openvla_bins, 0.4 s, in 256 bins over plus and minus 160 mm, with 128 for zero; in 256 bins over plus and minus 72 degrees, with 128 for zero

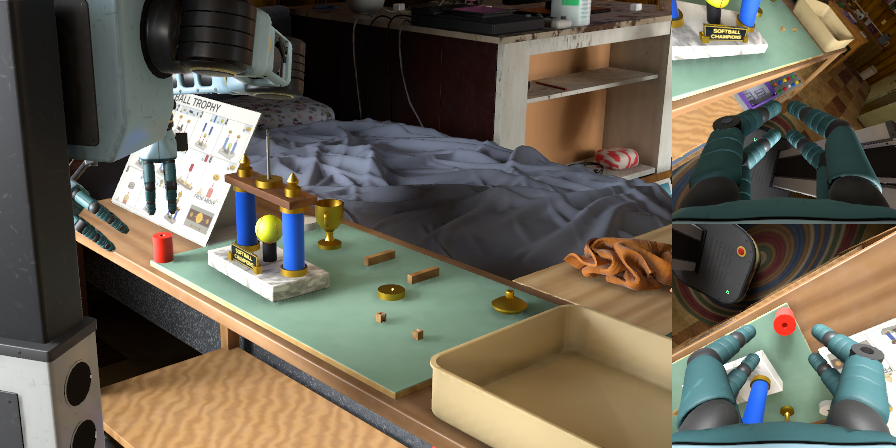R -319 -43 1810, 0 95 30, -21 -30 93, 57, tips 18 -37 131, 19 37 131, -19 37 131, -19 -37 131. L -367 17 1629, 80 58 -18, -8 -19 -98, 5, tips 19 11 131, 19 -10 131, -19 -12 131, -19 11 131. Base. Camera 654, 0 -95 -31

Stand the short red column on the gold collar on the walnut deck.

128 138 132 128 128 128 132 128 128 128 128 128 128 128 128 128 128 128 128 128 128 128 128 128 128 12 128 128 128 128 128 128 128 128 128 128 128 128 128 128 128
